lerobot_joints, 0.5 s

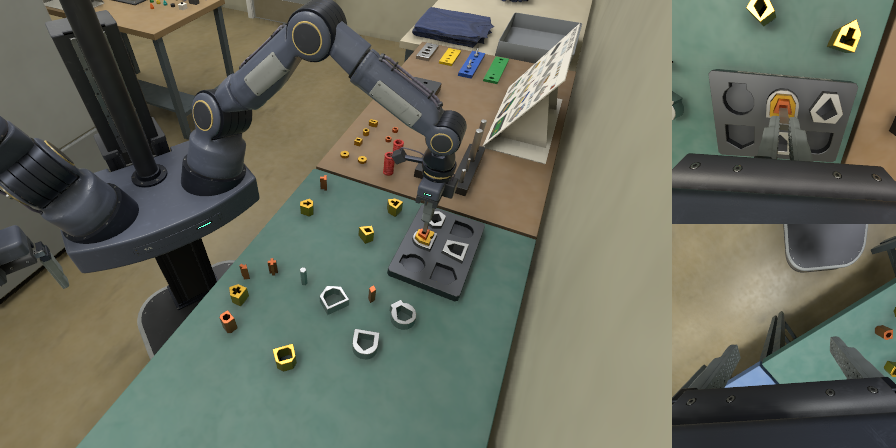R joints -11 1 -11 113 -22 67 9, 352 -272 240, 0 0 -100, 0 100 0, 110. L joints 18 39 -23 72 -3 60 -4, 491 501 112, 0 0 -100, -49 87 0, 11. Torso joints 535. Base. Camera 950 -57 807, -58 38 -72, 55 83 -1
{"right_j1.pos": -11.1, "right_j2.pos": 1.0, "right_j3.pos": -11.2, "right_j4.pos": 113.2, "right_j5.pos": -21.6, "right_j6.pos": 67.4, "right_j7.pos": 8.6, "right_grip.pos": 100, "left_j1.pos": 17.8, "left_j2.pos": 38.8, "left_j3.pos": -22.5, "left_j4.pos": 71.5, "left_j5.pos": -2.9, "left_j6.pos": 60.2, "left_j7.pos": -3.7, "left_grip.pos": 10, "t1.pos": 534.8, "forward.pos": 0.0, "left.pos": 0.0, "turn_left.pos": 0.0}

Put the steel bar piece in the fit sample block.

{"right_j1.pos": -11.1, "right_j2.pos": 1.0, "right_j3.pos": -11.2, "right_j4.pos": 113.2, "right_j5.pos": -21.6, "right_j6.pos": 67.4, "right_j7.pos": 8.6, "right_grip.pos": 100, "left_j1.pos": 18.1, "left_j2.pos": 39.6, "left_j3.pos": -22.3, "left_j4.pos": 72.1, "left_j5.pos": -2.8, "left_j6.pos": 58.9, "left_j7.pos": -4.0, "left_grip.pos": 0, "t1.pos": 534.8, "forward.pos": 0.1, "left.pos": -0.1, "turn_left.pos": 0.0}
